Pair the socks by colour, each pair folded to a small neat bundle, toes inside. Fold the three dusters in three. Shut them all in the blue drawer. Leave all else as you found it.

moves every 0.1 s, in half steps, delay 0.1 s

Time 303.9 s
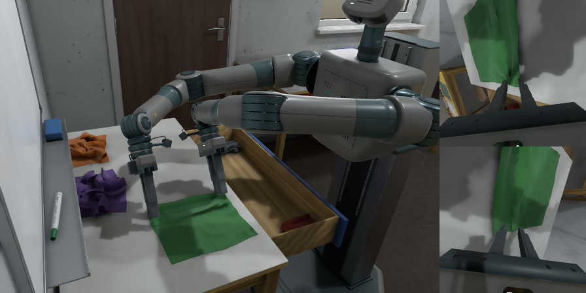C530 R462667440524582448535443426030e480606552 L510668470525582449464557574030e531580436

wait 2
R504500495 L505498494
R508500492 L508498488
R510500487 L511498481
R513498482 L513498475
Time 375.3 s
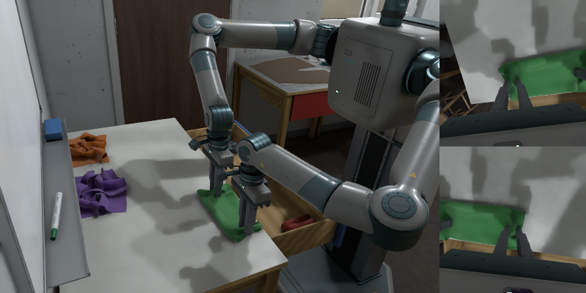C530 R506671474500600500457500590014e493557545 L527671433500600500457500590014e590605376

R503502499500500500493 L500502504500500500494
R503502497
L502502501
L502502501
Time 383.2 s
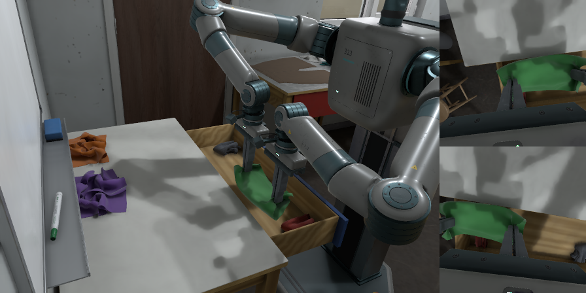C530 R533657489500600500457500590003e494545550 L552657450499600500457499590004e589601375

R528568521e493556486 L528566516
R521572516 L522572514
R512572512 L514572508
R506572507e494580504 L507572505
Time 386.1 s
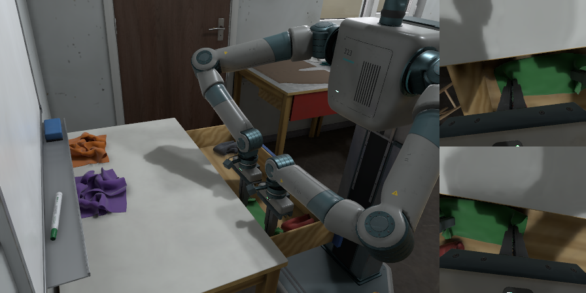C530 R532700497500600500457500590003e495589559 L551700458500600500457500590004e596626386

hold
hold
R499498502
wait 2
R498498504500502500510 L503500497498500499510
R497500507500500500513 L505500493498500499512
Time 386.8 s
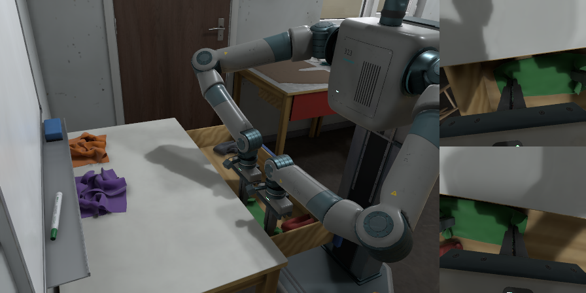C530 R532701498500600500457500590005e495589560 L551701458500600500457500590004e596626387

R496498509 L506498492
R495498511500500500508 L507498490500500500508
R496498514 L508498486
R495498515500500500508 L508498486500500500508
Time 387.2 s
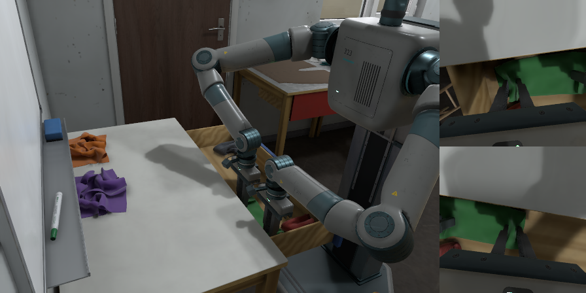C530 R531701499500600500457500590024e495589562 L551701457500600500457500590024e597625386

R495498515 L508498486
R494498515499500502508 L507498488500500500508
R497500512 L507498490
R498496510500500500504 L506496492500500500504
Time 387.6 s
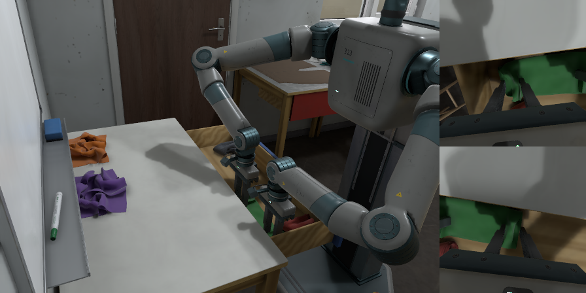C530 R530701501500600500457500590040e495588565 L552701455500600500457500590040e598625384

R499482506 L504482495
R500464504e494472504 L502466496
R500450504e492462503 L501450498
R500446504 L502446496
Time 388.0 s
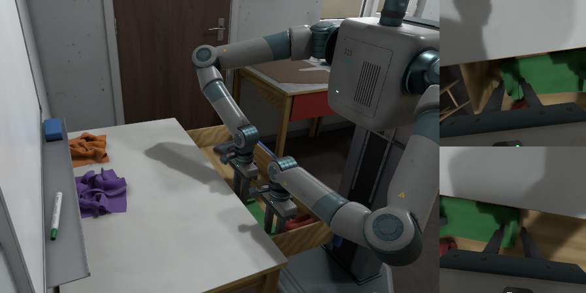C530 R530698502500600500457500590044e494585566 L553698454500600500457500590044e598623383

R501458503 L503458499
hold
hold
hold
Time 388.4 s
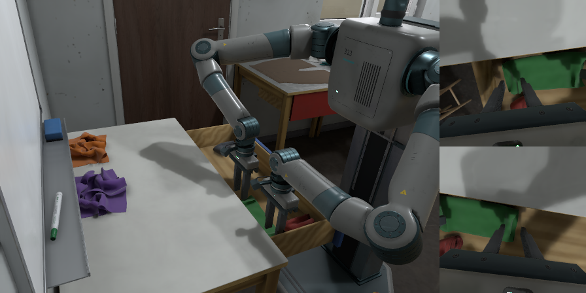C530 R530692503500600500457500590044e493582567 L553692453500600500457500590044e597621382

hold
R500480500 L502480501499500502503
R500462500499500502500 L501460498
R501436498 L501436498e486470487
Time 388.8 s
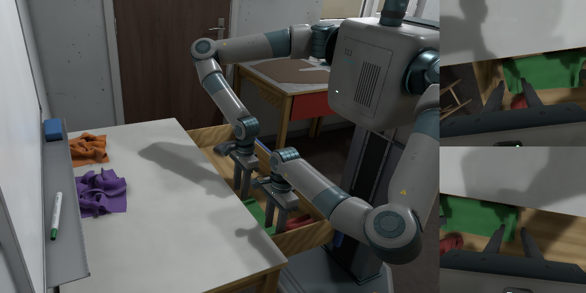C530 R530690503500600500457500590044e493580567 L553690454500600500457500590047e597621381

R501420498 L502420496499500502500e480460485
R502406496500500504500 L502406496e477454483
R501402498 L502400496499500502500e476452485
R502402496500500504500 L502400496498500504500e475452487
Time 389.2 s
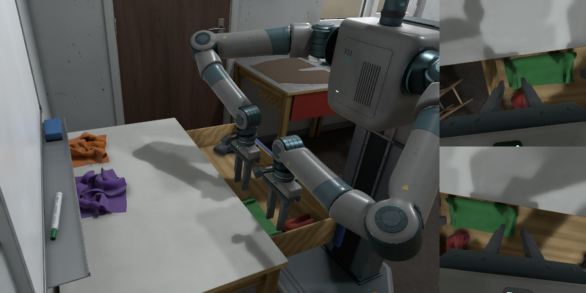C530 R529678502499600499457500590044e492571568 L553678453499600499457500590047e594614379

R500406496498500504504 L500406496498500506500
R494414489497500507500e499436502 L493414491497500507500e483470495
R484420482495500511500e500440496 L483420484495500511500e477440483
R471426472493500517500e500442489 L469426476494500515500e473418477
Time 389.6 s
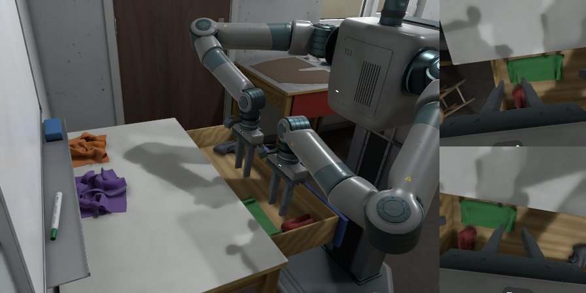C530 R529663501495600498457500590048e492561569 L552663452495600498457500590047e590607377

R458428462491500520500 L454430465489500519500e477414473
R445432452490500524500 L441434459488500523500e484426478
R436436446488500528500 L433438453487500525500e493444482
R431446444488500528500 L428444451488500528500
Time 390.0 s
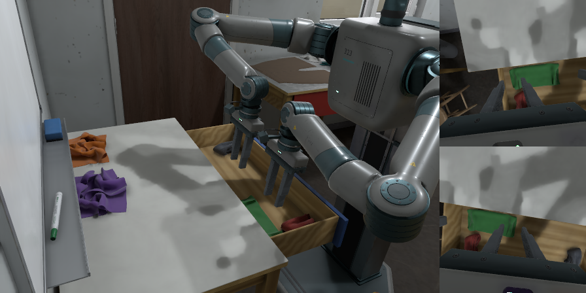C530 R522652495485599493457500590048e492552566 L545652446485599493457500590047e587595373

R429454443489500526503 L424452449489500526503
R423462442488500523500 L419460450490500524500
R416468442489500521500e502486486 L413468449489500521500
R406472440489500519500e502488486 L404474445489500519500
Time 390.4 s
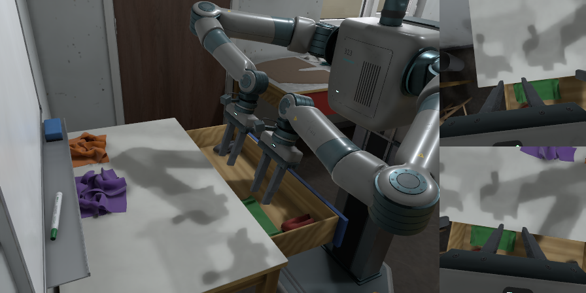C530 R510645486472595487457500590051e492549564 L532645438472595487457499590050e588590371

R400476435491500520500e501490478 L397476442491500520500
R399478436492500518500e501494478 L395478441492500518500
R403482438493500517500e500500476 L399480445493500517500
R418484449494500515500e499502482 L415486454494500515500
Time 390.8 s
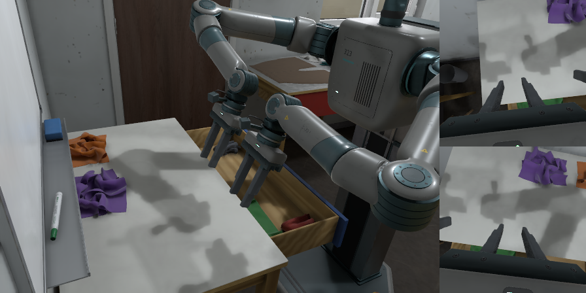C530 R494642475462591483457499590051e493547560 L516642429463591483457500590050e587587371

R434488460493500510500e500504485 L433488464495500511500
R460492476e500504489 L459492478497500507500
Re500504496
hold
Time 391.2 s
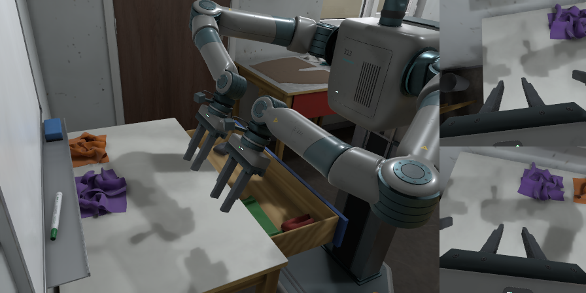C530 R484640469458589480457500590051e493547558 L506640423458589480457500590050e587585371

R500498500499500502500
hold
hold
R502498501 B500499500
B500493500
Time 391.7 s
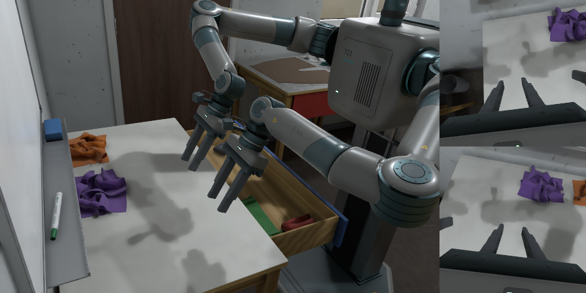C530 R483640469457588480457500590051e493548558 L505640423458588480457500590050e587585371

B501481500
B501467501
B502455501
B502446500
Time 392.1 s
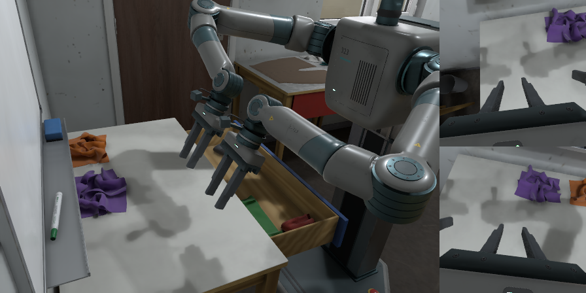C530 R479640476457588480457499590051e487548569 L501640431457588481457499590050e581586382

B502440500
B502437501
B502438501
B502443501
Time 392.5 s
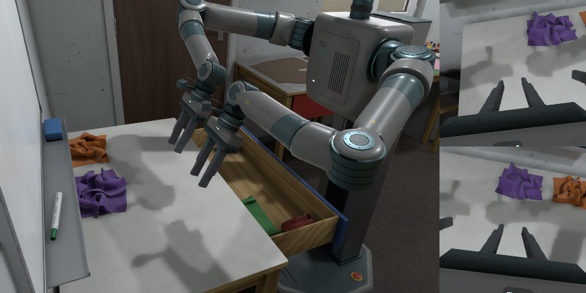C530 R467640500457588480457500590051e475548592 L489640455458588480457500590050e569585405

B502451501
B502462500
B501474500
B500488500
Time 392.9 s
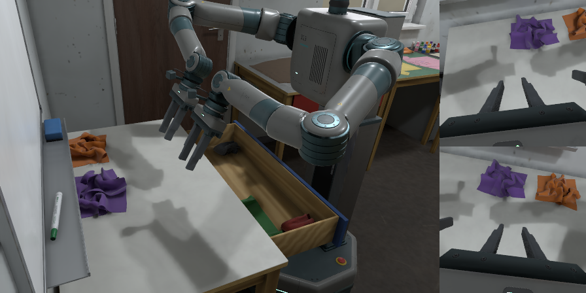C530 R458640517458588479457500590051e467548607 L480640472458588480457500590050e562585420

hold
hold
hold
hold
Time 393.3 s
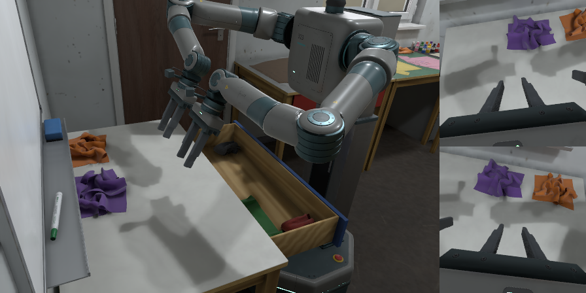C530 R458640517457588480457500590051e467548607 L480640472458588480457500590050e562585421

hold
hold
hold
hold
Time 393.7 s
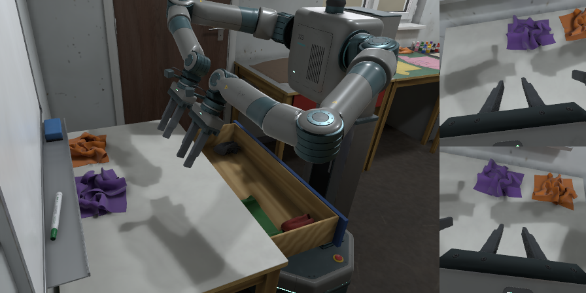C530 R458640518457588480457500590051e466548608 L480640473458588480457500590050e561585421

R485504494500500500496 L485504494500502500497
R469510486499498502500 L466510487499504502500
R445518476 L443518481499508502500
R431524467499496502500e499522478 L424524473499510502500
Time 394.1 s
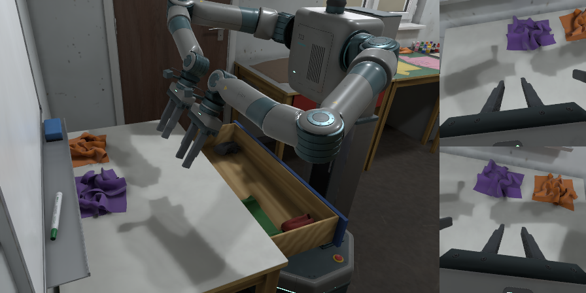C530 R455641517457588479456500590047e466549607 L477641472457588480458500591047e561586421

R417528461499496502500e499528473 L410528467498512504500
R408532457498494504500e500530471 L401532463498514504500
R401534456e500538465 L394536462498514504500
R398536455498496504500e502542461 L392538461498514504500
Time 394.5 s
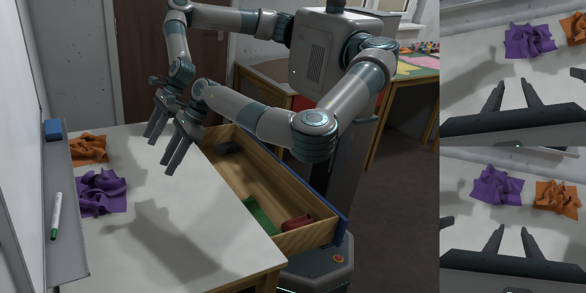C530 R442646510457588478454500589047e466553602 L462646466456588483464500593047e557587424

R401540456498496504500e503546453 L394540462498514504500
R406540456497494503500e505548450 L400540464499514506500e476510529
R418542462 L412542468499512506500e463514540
R428542466 L424542475498512504500e465522544
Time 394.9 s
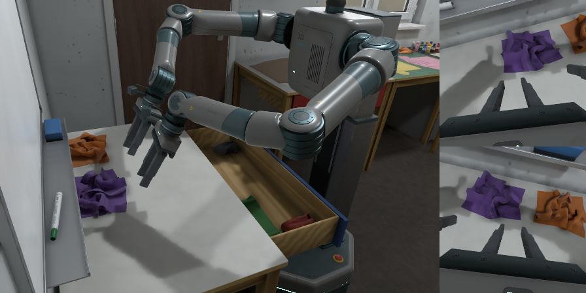C530 R426653503457587477452500588047e467560595 L446653460453587486471500596047e552589430

R442546472498498504500 L436546481499510502500e467524545
R453550477498498504500 L449550486499510502500e470526544
R464552482 L459552489
R473550486499498502500 L471550492499506502500
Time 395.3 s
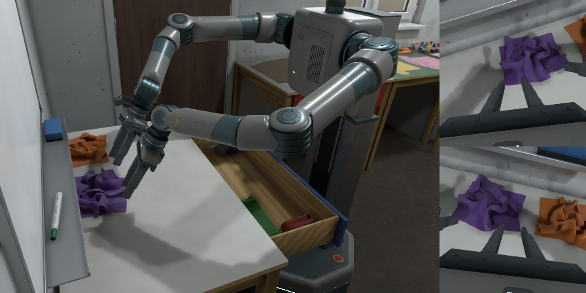C530 R416661499457587476451500587047e468567589 L435661457452587489477500597047e547592436

R484544491 L482544496
R493536495 L492538499
R498526499 L497528501
R500520500 L500520500
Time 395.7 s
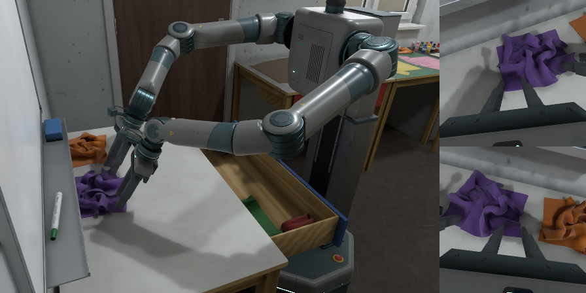C530 R413668497457587475450500587047e469573586 L432668456451587490479500598047e546596439

R502512501 L502512501
R502506501
hold
hold
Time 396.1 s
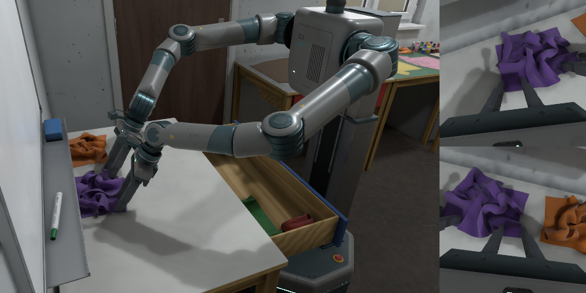C530 R413670497456586475450500587047e470574586 L432670456451586489479500598047e546596440

R502504501500500500490 L502504501500500500492
R502504501500500500490
hold
R502504501501500498503
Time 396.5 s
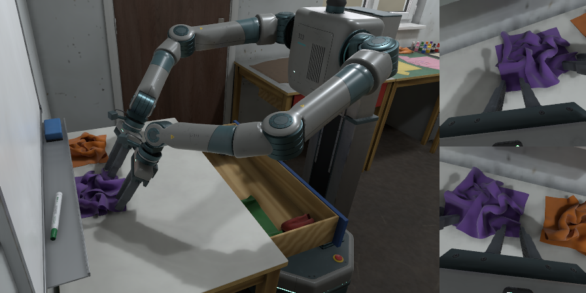C530 R413670497456586475450500587037e470574586 L432670456451586489479500598039e546596440

R502504501501500498495 L502504501500500500493
hold
hold
hold
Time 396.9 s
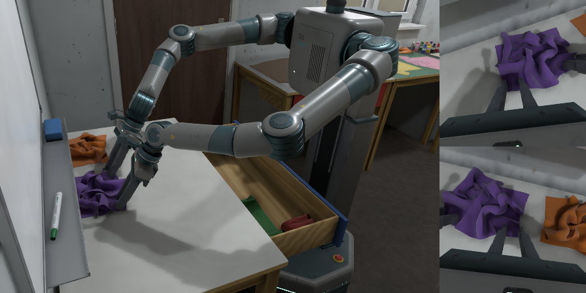C530 R413670497457587475450500587033e470574586 L432670456450586490479500598032e546597440

R503504503500500500493 L503504499501500498493
hold
hold
hold
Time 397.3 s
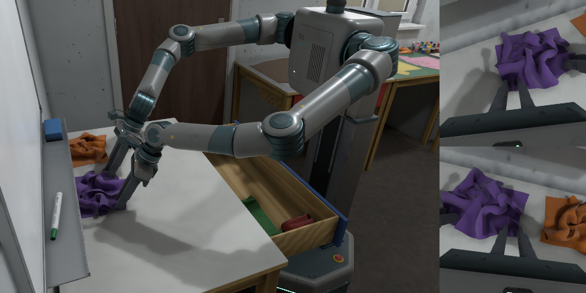C530 R413670497456586475450500587026e470574586 L432670456451586490479499598025e546596440

hold
R502504501500500500493 L504504502498498499494
hold
hold
hold
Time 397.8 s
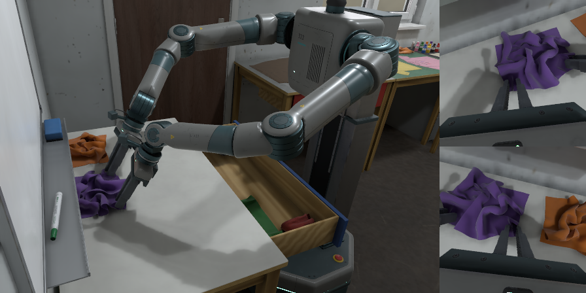C530 R413670497456586475450500587019e469574586 L432670456451586489478500598019e546596440

hold
R503504503501500498493 L502504501500500500493
hold
L503504499
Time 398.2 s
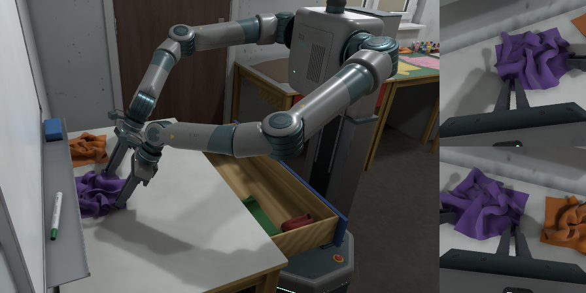C530 R413670497456586475450500587012e469574586 L432670456451586489478500598012e546597440

hold
R503504503502500501496 L503504499501500498495
hold
L502504501501500498503
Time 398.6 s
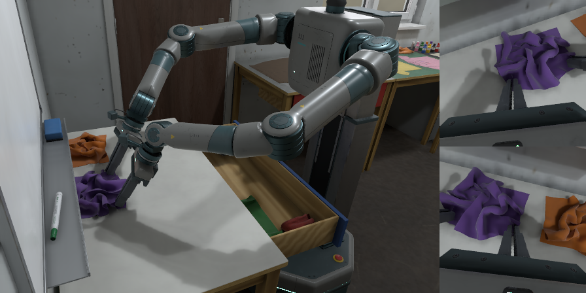C530 R413670497456586475450500587007e469574586 L432670456451586489478500598005e546597440

hold
hold
R502504501501500498495 L504504500500500500495
hold
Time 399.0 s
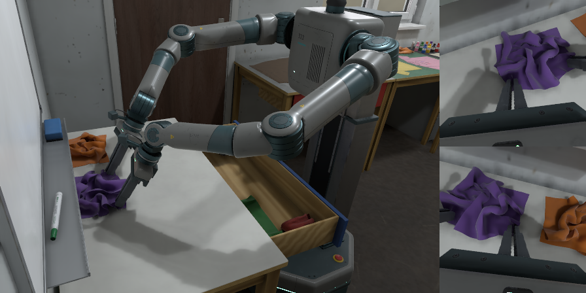C530 R413670497456586475450500586002e469574586 L432670456451586489478500598002e546596440

hold
hold
L502504501
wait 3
R505482504501502498500 L506484501499498497500
R508460508502502496500 L511462500500496496500
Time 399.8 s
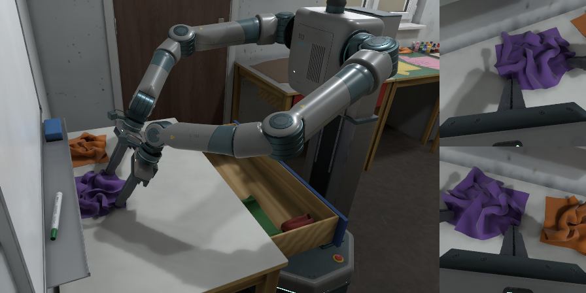C530 R413670497457587475450500587002e470574586 L432670456451586489479500598002e546596440

R509434509502502496500 L516434498501492494500
R511414509502502495500 L518414499501490494500e492454488
R514410508502502495500 L521410496501490494500e490448487
R512412507503502493500 L520414494501490492500
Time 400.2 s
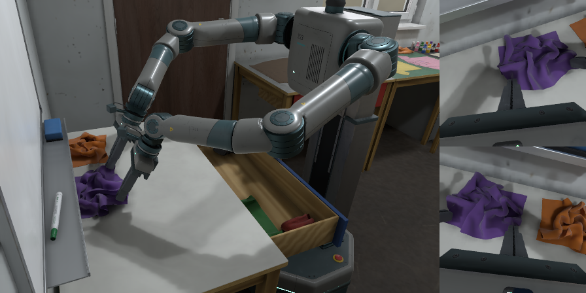C530 R414660498458588476451500587002e468566589 L433660456453588488475500597002e546590437

R511418505503502493500 L518418488503490493500
R509420504503504493500 L519418487503490493500
R509420504505504493500 L520418485503490493500
R509418504505504493500 L521418483501490492500
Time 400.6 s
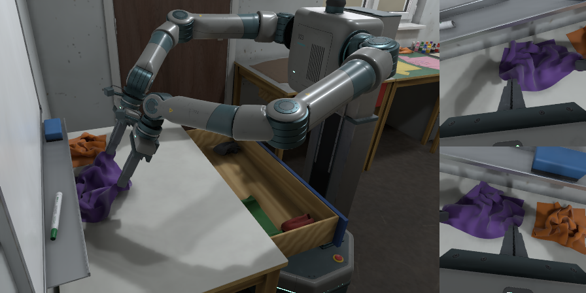C530 R415648499461590479452500588002e468558590 L436648454458590487469500595002e546583434

R512418503505504493500 L521418483501490492500
R512418503503504493500e505458489 L521420483501490492500
R511420505503504493500e507456490 L522420486503492493500e493450497
R509420504503504493500 L520420489503492493500
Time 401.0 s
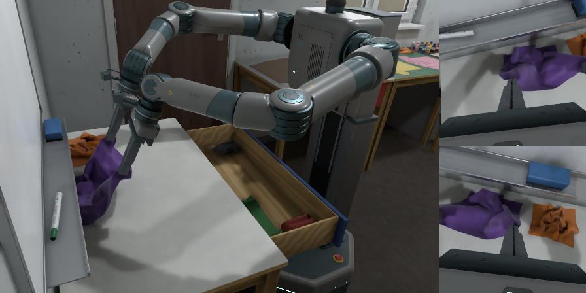C530 R417635499464591482454500589002e469551590 L439635451462591486464500593002e546576433

R511420505504504491500 L519418491504494491500
R513416506504504491500 L518416495504494491500
R514414508504502491500 L519414495504494491500
R516410509504502491500 L521412498502496490500
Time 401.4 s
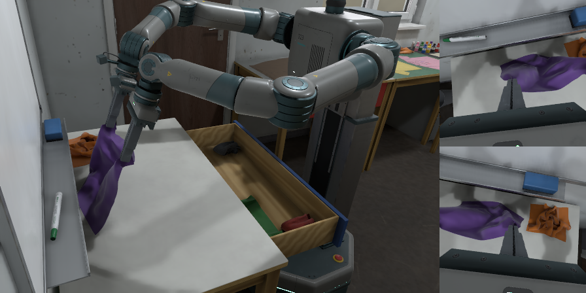C530 R418622500468593484456500590002e470543589 L442622449467593487461499592002e545568432

R515410511504502491500 L521410498502496490500
R515412511506502492500 L520412500505496489500
R515418511506500492500 L520418500504496491500
R514426508504500491500 L517426501504496491500e491452516
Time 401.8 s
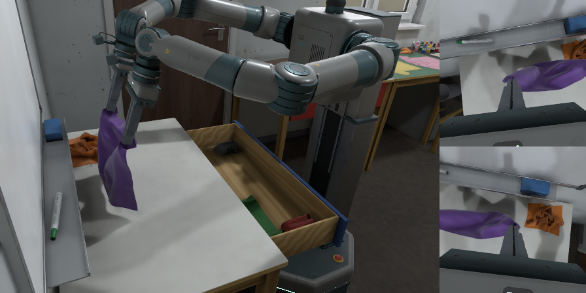C530 R420608501472595487457500590002e471537589 L445609449472595488459500591002e544560433

R512438507503500493500 L515438500503496493500
R510450507502502495500 L513450501
R508470506 L510468502
R505484504
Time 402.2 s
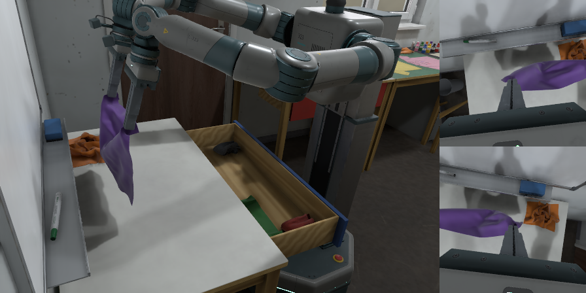C530 R422599502476596489457500590002e472533588 L447599449476596489457500590002e543554434

hold
hold
hold
hold
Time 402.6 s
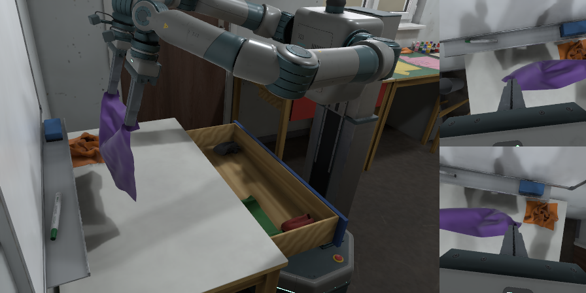C530 R422598502476597489457500590002e473532588 L447598449476596489457500590002e543553435

hold
hold
R503498503
hold
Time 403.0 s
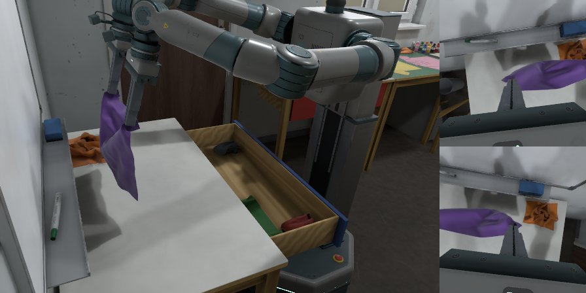C530 R422598502476597489457500590002e473532588 L447598449476596489457500590002e543553435

hold
hold
hold
hold
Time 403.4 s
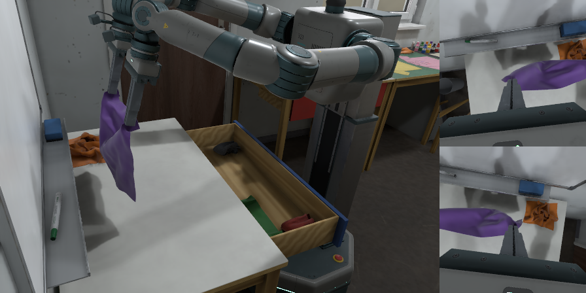C530 R422598502476597489457500590002e473532588 L447598449476596489457500590002e543553435

hold
hold
hold
hold
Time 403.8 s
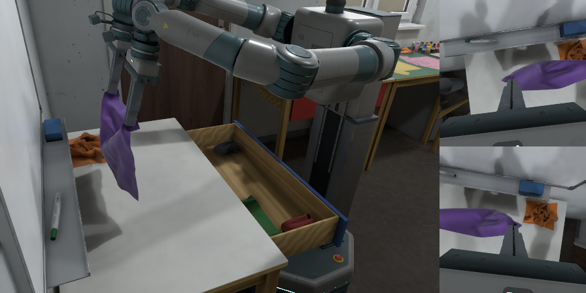C530 R422598502476597489457500590002e473532588 L447598449476596489457500590002e543553435

hold
hold
hold
hold
